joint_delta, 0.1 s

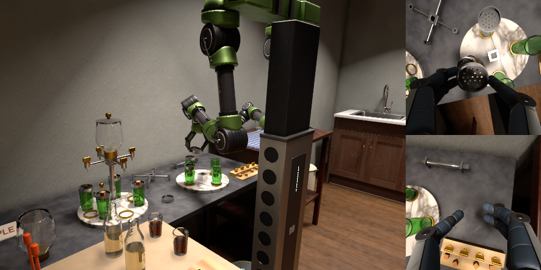R joints 28 -17 117 50 -106 48, 409 -250 173, 48 13 -87, 26 -96 0, 34, tips 0 -26 146, 12 25 147, -12 25 146. L joints -16 -21 133 35 -105 92, 319 103 213, 19 5 -98, -37 -92 -12, 50, tips 0 33 145, 12 -34 147, -12 -34 147. Torso joints 770. Base. Camera -645 1049 608, 68 -70 -23, -71 -70 2

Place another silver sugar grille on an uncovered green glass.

R500500500500500500501t500499499i500500500m500501500 L419506455535474479486t500490498i500509498m500509499 B500500500
